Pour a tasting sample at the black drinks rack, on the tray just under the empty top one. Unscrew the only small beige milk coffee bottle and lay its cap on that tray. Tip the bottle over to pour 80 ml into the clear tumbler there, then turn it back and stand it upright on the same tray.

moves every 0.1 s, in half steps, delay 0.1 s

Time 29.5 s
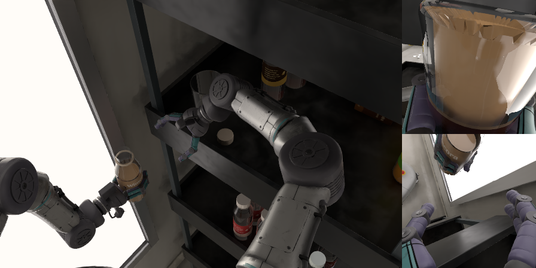C551 R471663369418557503472455585069t500459596i508540597m492540597e537625324 L456679367571500571429500571012t500515593i508493593m492491593e416625328

R466514432460572553500
R465514433462570554500
R464514441465570551500 Li500516493m500516494
R460514466472566542500
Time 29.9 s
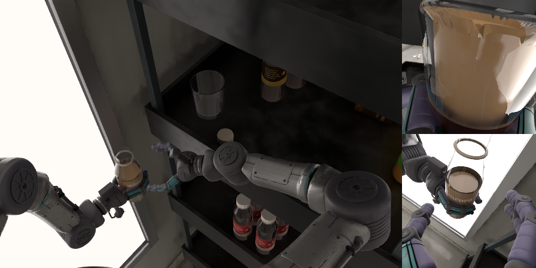C551 R464665357411531533528479594069t500459596i508540597m492540597e546636313 L456679367571500571429500571012t500515593i508492594m492490593e416625328

R459512496481560531500e474572506
R459512518490552521500e454556527 Li500515495m500515495
R463510529498544512500
R471508528500532506500
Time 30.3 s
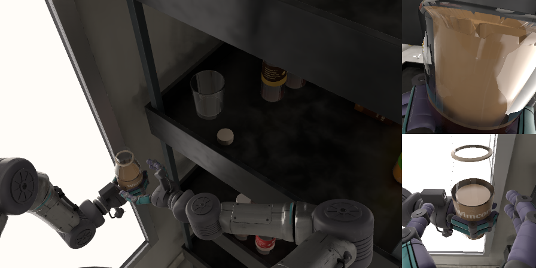C551 R454668359430518569570500572069t500459596i508540597m492540597e538649317 L456679367571500571429500571012t500515593i508492593m492491593e416625328

R479506522500522503500
R490502512500512503500 Li500516493
hold
hold
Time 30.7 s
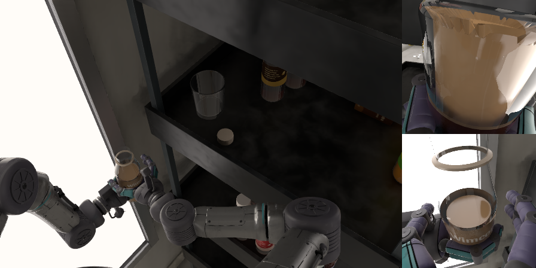C551 R452669362437517575577502564069t500459596i508540597m492540597e533652320 L456679367571500571429500571012t500515593i508493593m492491593e416625328

hold
R498500499498500496500t500504500i500497500m500497500 Li500515495
R498500499495500496500t500507500i500493500m500493500
R498500499t500510500i500490500m500490500
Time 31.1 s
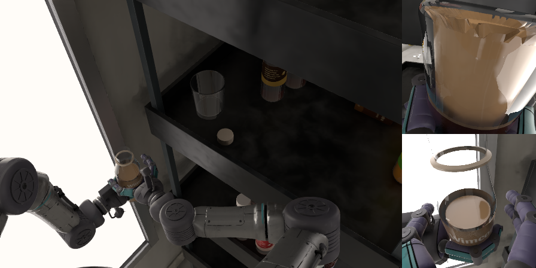C551 R452669362437519575577502564066t500461596i508539597m492539597e533652320 L456679367571500571429500571012t500515593i508493593m492491593e416625328

Rt500509500i500489500m500489500
Rt500507500i500489500m500489500
Rt500505500i500489500m500488500
Rt500502500i500495499m500495499
